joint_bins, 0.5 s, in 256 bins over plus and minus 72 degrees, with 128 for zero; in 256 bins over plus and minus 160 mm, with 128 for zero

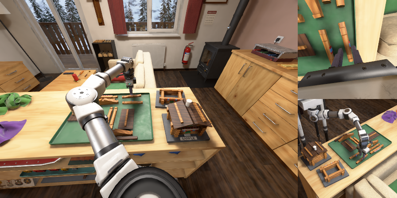R joints -45 103 97 67 76 89 -119, 862 125 61, 0 1 -100, 99 14 0, 28. Torso joints 530. Base. Camera 254 -1 529, 74 -1 -67, -2 -100 0

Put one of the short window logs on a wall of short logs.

128 124 131 129 131 123 127 65 128 128 128 128
